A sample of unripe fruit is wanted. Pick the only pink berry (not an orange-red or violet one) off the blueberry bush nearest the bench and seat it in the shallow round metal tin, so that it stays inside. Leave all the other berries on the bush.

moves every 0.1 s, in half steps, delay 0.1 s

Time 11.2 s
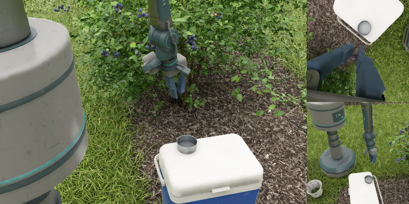C533 R518653499516597518416523451012e488500465

R512526487489502511500
R521542483484504513500
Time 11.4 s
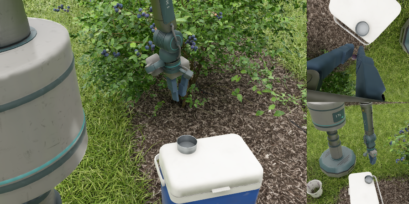C533 R519655499513598515415519451012e489503464

R528566478476506516500
R527576476474506515500
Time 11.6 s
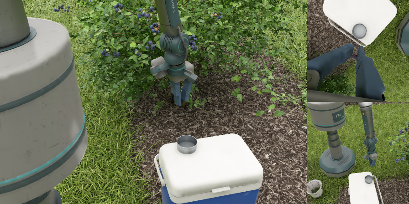C533 R521660497509599509414512451012e490509463

R522570480474504510500
R514556486478502504500
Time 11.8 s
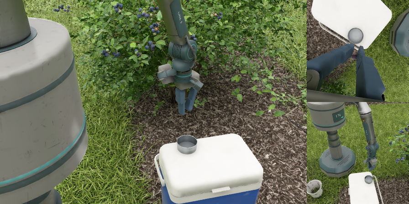C533 R525670494501600497412499453012e491521461

R507540491484500502500
R503522497491500499500
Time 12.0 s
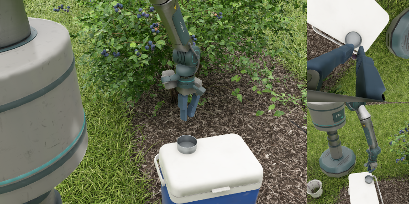C533 R526676493499599489412494453012e489533460

hold
R498498501
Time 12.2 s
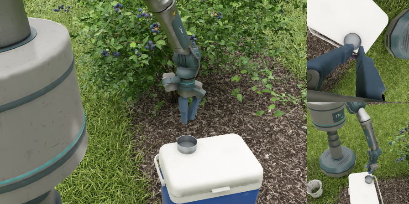C533 R527678492499599486412493454012e488539459

hold
hold
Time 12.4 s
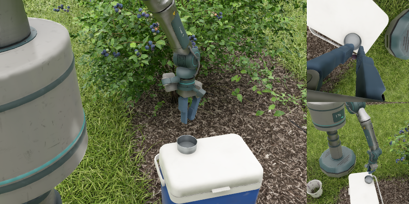C533 R527678493499599486412493454012e488539459

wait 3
R498498501
hold
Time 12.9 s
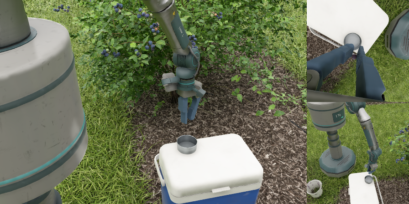C533 R527678493500599486412493454012e488539459

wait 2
R497498499
R497508499e499518498
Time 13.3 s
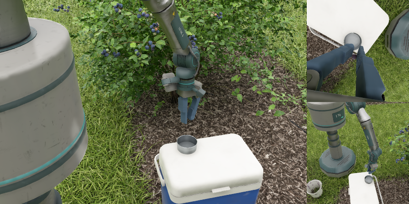C533 R527678493500599486412493454012e488539459

R499524498e499534498
R499540496e497552497
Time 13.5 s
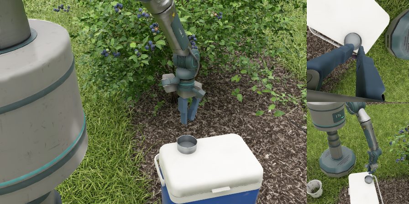C533 R526680493500599486412493454012e487540459

R499546498e496560495
R498544501e497558497
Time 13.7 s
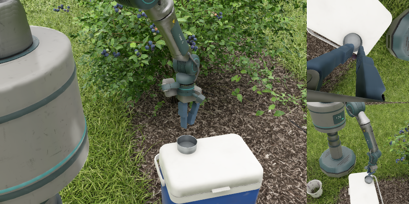C533 R527684493499599486412493454012e487545459

R498542501e497554499
R497536499e500546500
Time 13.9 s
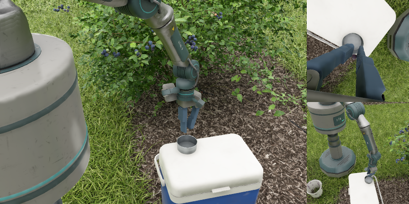C533 R527690493499599486412493454012e487551459

R499536498e499546498
R500532500e500540500
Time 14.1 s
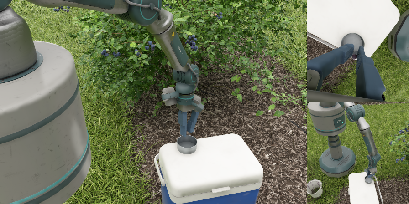C533 R526695493499599486412493454012e487555459

R499522498e503528503
hold
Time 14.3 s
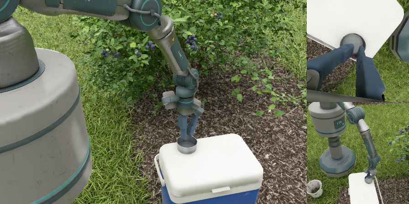C533 R527698493499599486412493454012e487559459

hold
hold
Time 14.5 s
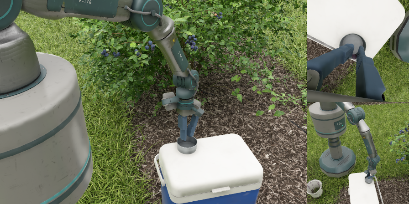C533 R527699493500599486412493454012e488560460

hold
hold
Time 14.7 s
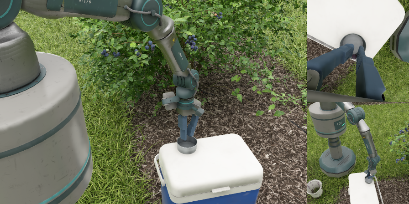C533 R527699493500599486412493454012e488560460

R500514496
R501532491
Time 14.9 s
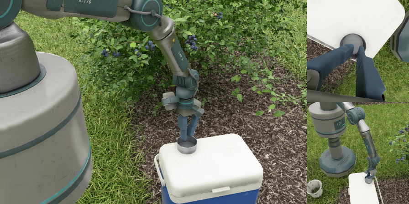C533 R527699493500599486412493454012e488560459

R499540492
R500536496
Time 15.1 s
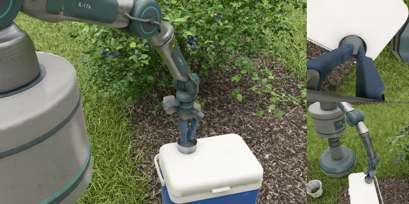C533 R527704492499599486412493454012e487564458

R499530498
R497526499
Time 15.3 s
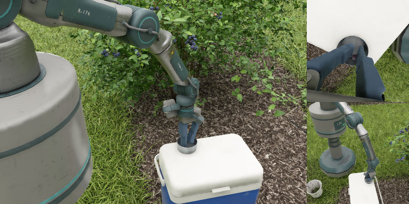C533 R527708491499599486412493454012e485570456

R498518501
R497510499
